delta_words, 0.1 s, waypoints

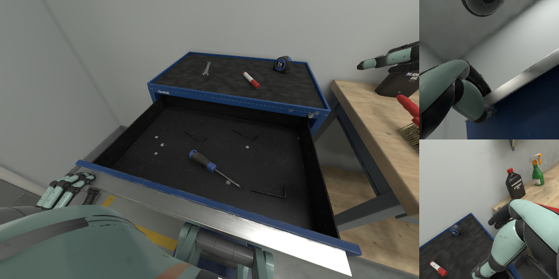R 326 90 289, -37 51 77, 89 -2 45, 86, tips 15 -4 124, 21 97 125, 4 98 125, -13 98 122. L -283 318 155, 29 -3 96, 1 100 3, 12, tips 14 -36 123, 19 -62 125, 4 -63 124, -13 -63 121. Camera 397, 0 73 68, 100 0 0

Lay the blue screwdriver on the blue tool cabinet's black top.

R left 15 up 9 away 1 tipnear 4 cw 6 tipleft 4 close 18t500511500i500490500m500489500r500489500 L right 0 tipnear 1 close 12t504463480i501526489m501513495r501507498
